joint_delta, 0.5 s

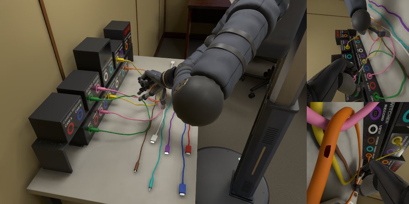R joints 25 2 -74 69 -36 -98 47, 469 -85 11, 12 -80 -59, 99 9 8, 5, tips 12 32 124, 16 60 126, 6 44 74, -10 40 66, -21 39 60. L joints 35 72 -88 137 -25 -56 31, 402 244 166, 64 40 -65, -53 85 -1, 12, tips 15 -28 124, 15 -66 125, 6 -44 74, -10 -40 66, -21 -39 59. Torso joints 799. Base. Camera 90 866 673, 30 -73 -61, -92 -38 0

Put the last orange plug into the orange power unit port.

R493519535544531508506495t503512498i501488498m500500498r500500498l500500498 L501500500500501500499499t500500500i500500500m500500500r500500500l500500499 B500500500
